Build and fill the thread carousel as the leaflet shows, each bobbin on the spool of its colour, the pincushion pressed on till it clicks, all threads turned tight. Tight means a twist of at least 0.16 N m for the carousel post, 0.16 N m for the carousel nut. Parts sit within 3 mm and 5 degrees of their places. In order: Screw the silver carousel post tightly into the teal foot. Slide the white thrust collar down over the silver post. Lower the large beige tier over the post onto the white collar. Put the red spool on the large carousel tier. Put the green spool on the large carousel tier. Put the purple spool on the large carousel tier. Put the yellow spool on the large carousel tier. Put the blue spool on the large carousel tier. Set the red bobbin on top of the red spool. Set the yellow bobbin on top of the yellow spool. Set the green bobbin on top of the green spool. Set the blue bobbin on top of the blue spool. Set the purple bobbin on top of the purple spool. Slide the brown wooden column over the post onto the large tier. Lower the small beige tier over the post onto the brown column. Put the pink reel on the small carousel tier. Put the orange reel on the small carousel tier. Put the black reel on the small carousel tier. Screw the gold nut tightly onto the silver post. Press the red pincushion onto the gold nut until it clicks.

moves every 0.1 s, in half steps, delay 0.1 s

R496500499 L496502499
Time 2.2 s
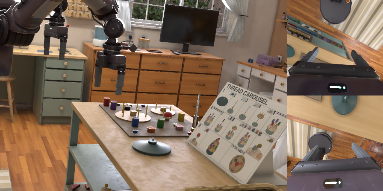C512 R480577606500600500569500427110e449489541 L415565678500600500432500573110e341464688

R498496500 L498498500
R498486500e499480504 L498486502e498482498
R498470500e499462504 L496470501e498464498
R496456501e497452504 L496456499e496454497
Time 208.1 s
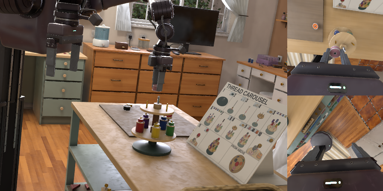C512 R454551525499600500468500405110e375464522 L521576630500600500540500408033e500483696

L463520441
L475518462
L486514481
hold
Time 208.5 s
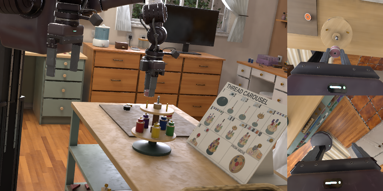C512 R454551525499600500468500405110e375464522 L516580622500600500540500408033e502486689

hold
hold
hold
L495502497
hold
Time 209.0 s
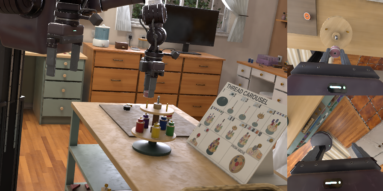C512 R454551525499600500468500405110e375464522 L516580622500600500540500408033e502486688

L493502496
L493502496
hold
hold
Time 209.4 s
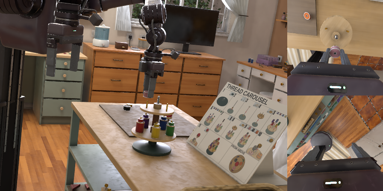C512 R454551525499600500468500405110e375464522 L516580621500600500540500408033e502486688

hold
hold
hold
hold
hold
hold
L496500499
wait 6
L495504497
L494508499
L496512499
L496518499
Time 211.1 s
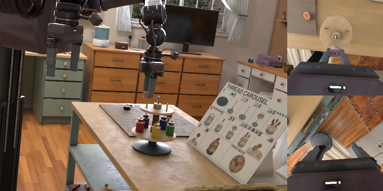C512 R454551525499600500468500405110e375464522 L516581622500600500540500408033e502487688

L496526499
L496532499e504516499
L496532499
L495530497500500500512
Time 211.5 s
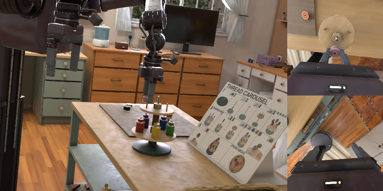C512 R454551525499600500468500405110e375464522 L516587622500600500540500408033e503489687

L494524499
L496514497
hold
L494502499
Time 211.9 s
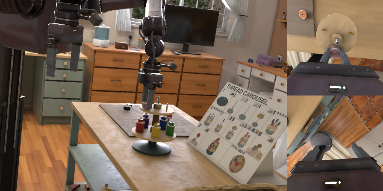C512 R454551525499600500468500405110e375464522 L516591622499600500540500408044e503491687

hold
hold
hold
hold
L496490497500500500507
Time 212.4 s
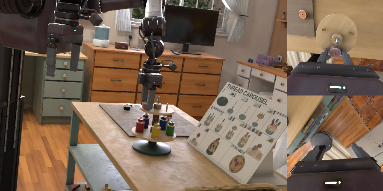C512 R454551525499600500468500405110e375464522 L516591622499600500540500408045e503491687

L496476501
L498458512
L499448524
L503448546
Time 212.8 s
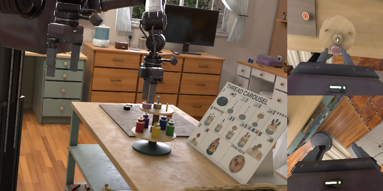C512 R454551525499600500468500405110e375464522 L517583625500600500539500408052e502487691

L507460565
L511484578e483494574
L511510586502500500500e483506572
L510536584e487522565
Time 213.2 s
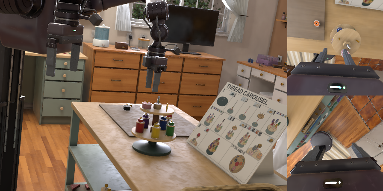C512 R454551525499600500468500405110e375464522 L520578641500600500539500408052e498484707

L509556575
L507574565
L507582558
L505586554
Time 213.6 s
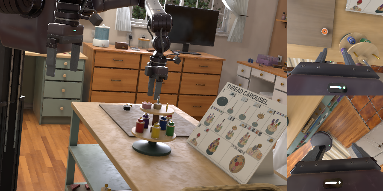C512 R454551525499600500468500405110e375464522 L523593657499600500539500408052e496492718

L506588552e499562524
L504586550
L505582548e496558518
Re544476507 L504568540e495554515
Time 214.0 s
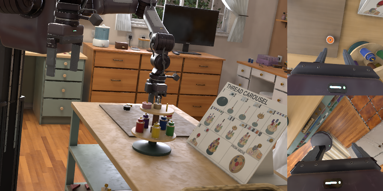C512 R454551525499600500468500405110e375464522 L525612668499600500539500408052e495503724

L500554531e496550511
L498534518
L498518508
L496506501
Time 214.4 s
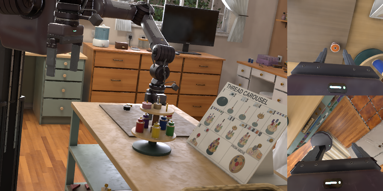C512 R454551525499600500468500405110e375464522 L526620673500600500539500408052e494510727

hold
hold
hold
L496508499
L496514499
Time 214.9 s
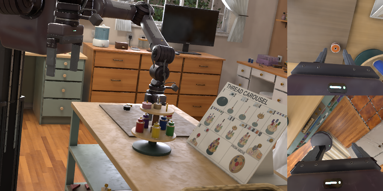C512 R454551525499600500468500405110e375464522 L526621673500600500540500408052e494510727

L496524497
L495532497
L495532497
L496526499500500500460
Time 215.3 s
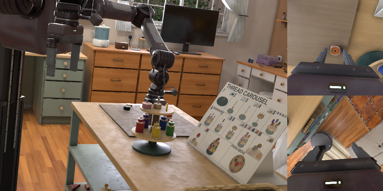C512 R454551525499600500468500405110e375464522 L526627673499600500540500408052e495513725

L496518499500500500460
L496510499500500500460
hold
hold
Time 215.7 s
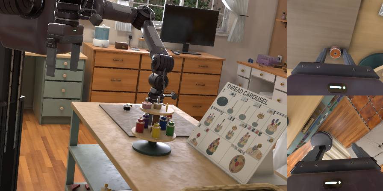C512 R454551525499600500468500405110e375464522 L526630673499600500539500408040e495514724

L494500499500500500461
hold
hold
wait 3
L496490497
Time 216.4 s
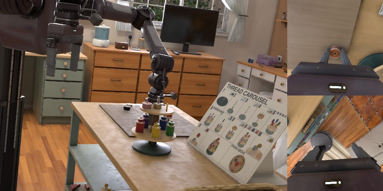C512 R454551525499600500468500405110e375464522 L526630673499600500539500408035e495514724

L497476493
L501460486502502498500
L502446478502506500500
L507428465500510500500
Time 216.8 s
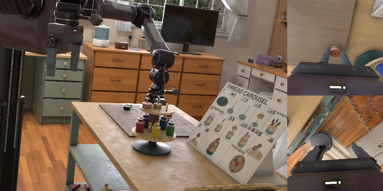C512 R454551525499600500468500405110e375464522 L527621670500600500537500407035e495511724

L511416455500512500500
L512412449502512500500e520460461
L513414446502514502500
L514416442502516502500
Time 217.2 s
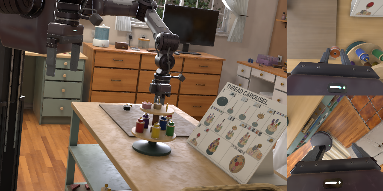C512 R454551525499600500468500405110e376463522 L530602660500600500528500404035e498502719

L514422440500516500500
L518430430500518500500e520458431
L521440425500520500500e519454418
L521452415500522500500
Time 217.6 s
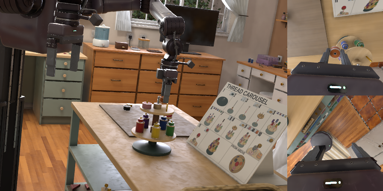C512 R454551525499600500468500405110e375464522 L535586646500600500515500401035e501492706

L516466409500524500500
L506478409500524500500
L494486417500522500500e505490415
L485492434500518498500e500486431
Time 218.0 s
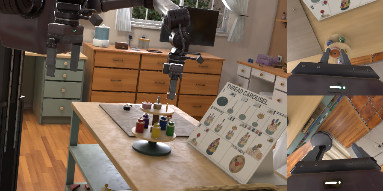C512 R455551525499600500468500405110e375464522 L538581626499600501497501400035e503488688

L482496449500514498500e498494451
L482500470500510500500
L487502485
L491502494
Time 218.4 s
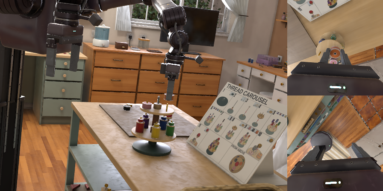C512 R454551525499600500468500405110e375464522 L535580619500600501489501401035e502486681

L493504496500500500500
hold
R489500492
hold
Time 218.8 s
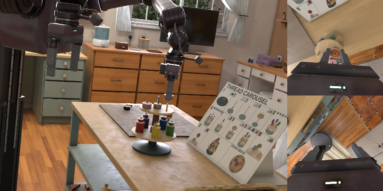C512 R454551525499600500468500405110e375464522 L535580618500600500489500401035e502486681

hold
L496500501
hold
hold
hold
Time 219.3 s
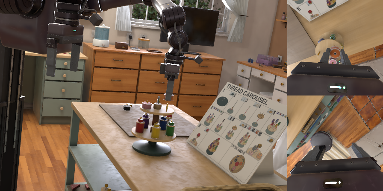C512 R455551525499600500468500405110e375464522 L535580619500600500489500401035e502486681

L494504499
L494508499
L494514501
L496518501
L496526501
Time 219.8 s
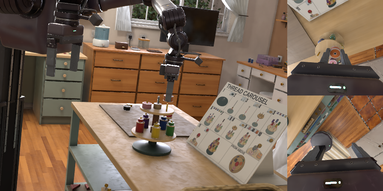C512 R454551525499600500468500405110e375464522 L535582619500600501489500401035e502487681

L494532501
L494534499
L494532499500500500510
L494524499
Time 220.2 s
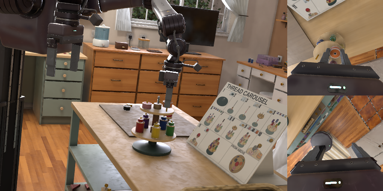C512 R454551525499600500468500405110e375464522 L535588619500600500489500401035e503491680

L496514499
L496506499
hold
hold
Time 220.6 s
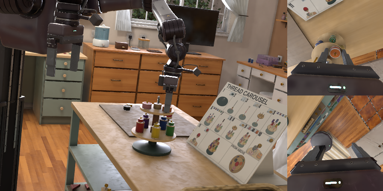C512 R454551525499600500468500405110e375464522 L535591619500600500488500401045e503492680

hold
hold
L494490499500500500507
L498476502
L506462511500502500500
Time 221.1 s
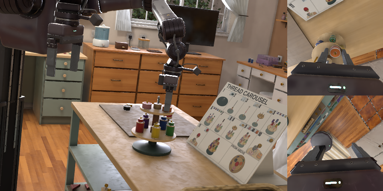C512 R455551525499600500468500405110e375464522 L535588619500600500488500401045e503491681

L515458526500504500500
L526468544500508500500
L530482561502512500500
L521500576502512500500
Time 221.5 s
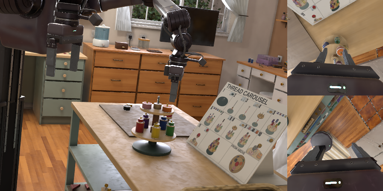C512 R454551525499600500468500405110e375464522 L542581628500600500482500402052e502486688

L503518584500514502500e497506555
L481528592500514500500
L462530594500514500500
L452532594502514500500
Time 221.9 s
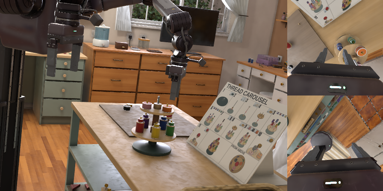C512 R455551525499600500468500405110e375464522 L540586648500600500472500404052e499486705

L452532594502514500500e479534583
L455532593500514500500
L454534595500514502500e465538583
L454532595502514500500e460542578
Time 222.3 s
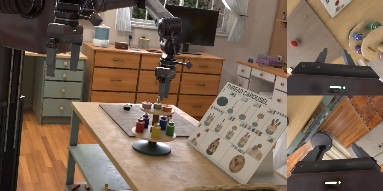C512 R454551525499600500468500405110e375464522 L531593670500600499462500408052e492492726

L452534594502512500500e455544570
L453532592502512500500e448542567
L452532594500514500500e438544565
L454532595500514502500e435548558
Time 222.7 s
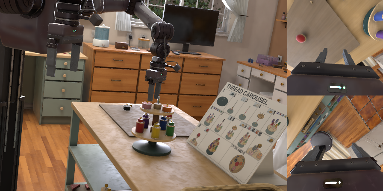C512 R454551525499600500468500405110e375464522 L522600691500600500452500412052e477502744

L454532595502514500500
L452534594502514500500
L455532593500514500500
L454532595500514500500
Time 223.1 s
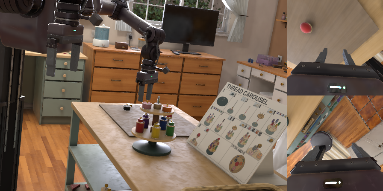C512 R454551525499600500468500405110e376463522 L513607712500600500443500418052e457511756

L452532594500514500500
L452532594500514500500
L454532595502514500500
L457532591502514500500
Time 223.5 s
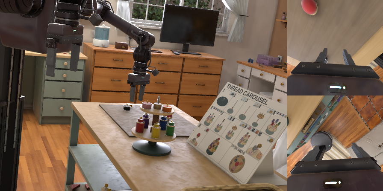C512 R454551525499600500468500405110e376463522 L504614733500600500435500424052e438514760

L456530587500514500500
L463526574500512500500
L470520555500508500500
L479512534500506500500
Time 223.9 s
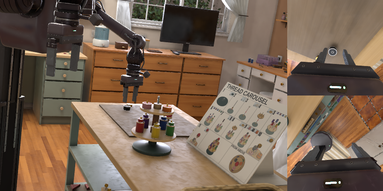C512 R454551525499600500468500405110e376463522 L497620750500600500428500430052e429513761

L486506518
hold
hold
hold
L495508497
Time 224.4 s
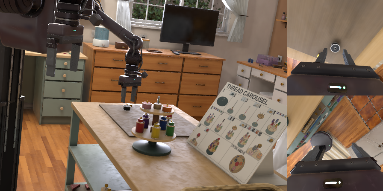C512 R454551525499600500468500405110e376463522 L496621753500600500427500431052e428513761

L494514499
L494524499
L494530499
L496530499
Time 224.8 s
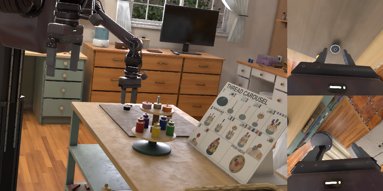C512 R454551525499600500468500405110e376463522 L495624753500600500427500431052e431512761

L496528497500500500460
L495518497500500500460e560492498
L492508498500500500460e554490497
L493504496
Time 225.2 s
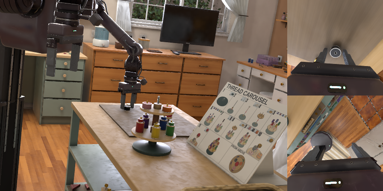C512 R454551525499600500468500405110e376464522 L496629753500600500427500431052e435511761

hold
L494500499500500500460
L494500499500500500490
L494500499500500500490
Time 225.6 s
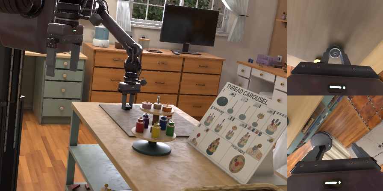C512 R454551525499600500468500405110e376464522 L496630753500600500427500431034e435511761

L495500497500500500490
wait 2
L497490495
L498478489
L502468472500502500500
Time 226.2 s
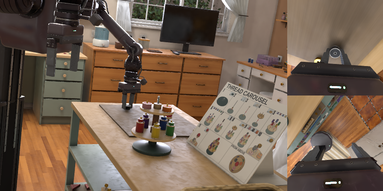C512 R454551525499600500468500405110e376464522 L496627752500600500427500431034e434511761

L508460453500504500500
L515454426500506500500
L522450402500508500500
L527450389500510500500
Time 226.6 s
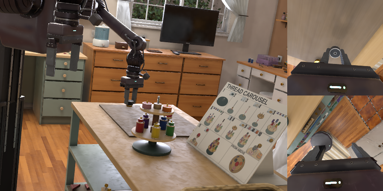C512 R454551525499600500468500405110e376463522 L500617737501600501424501435034e436510761

L530452382500512502500
L531452378500512502500
L531452378500510500500
L529452377500510500500
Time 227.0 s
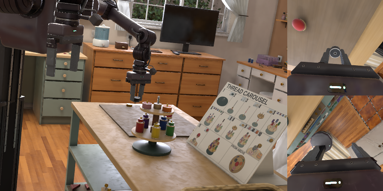C512 R455551525499600500468500405110e376463522 L508606711500600501419501441034e454510757

L529452375500510500500
Re544478507 L531450376500510500500e620480432
L531450376500510500500e614470421
L531450376500510500500e604454411
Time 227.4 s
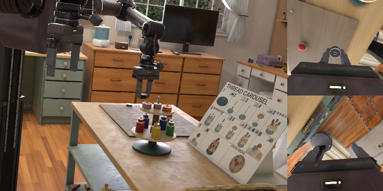C512 R454551525499600500468500405110e376464522 L515595684501600501415501448034e478506744

L528452373500510502500e594436397
L531450378500510500500e577430393
L530454382498510500500e559436390
L527462387498510500500e546456395
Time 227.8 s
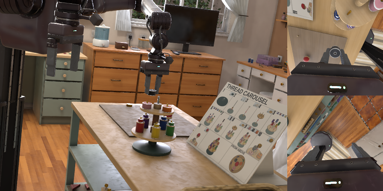C512 R454551525499600500468500405110e375464522 L522585658500600500411500454034e495491721

L523470397500510500500
L517482414500508500500
L513492435498506500500
L506498460
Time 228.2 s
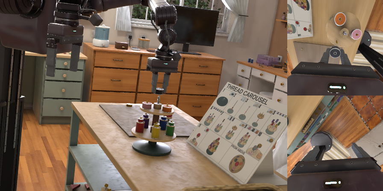C512 R455551525499600500468500405110e375464522 L527580639500600500409500460034e500487703

L500500478500502498500
hold
L495500497500500500500
hold
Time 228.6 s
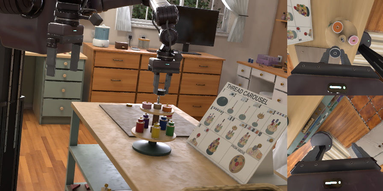C512 R454551525499600500468500405110e375464522 L528580636500600500408500460034e501487701

L496502497
hold
hold
hold
hold
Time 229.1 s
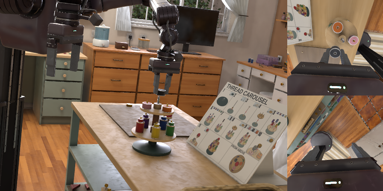C512 R454551525499600500468500405110e375464522 L528580636500600500408500460034e501487701

hold
L494504499
L494506499502500500500
L494512499
L494518499502500500500
L494526499
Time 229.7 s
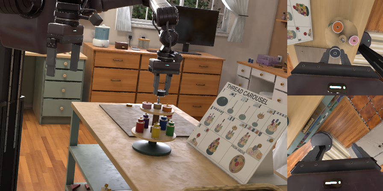C512 R454551525499600500468500405110e375464522 L528582636500600501408500460034e501488700

L494532499
L494534499
L494530499500500500511
L495522497
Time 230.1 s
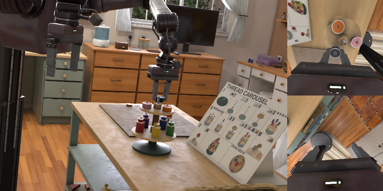C512 R454551525499600500468500405110e375464522 L528588637500600501408500460034e502492699

L495514497
hold
L496502499
hold
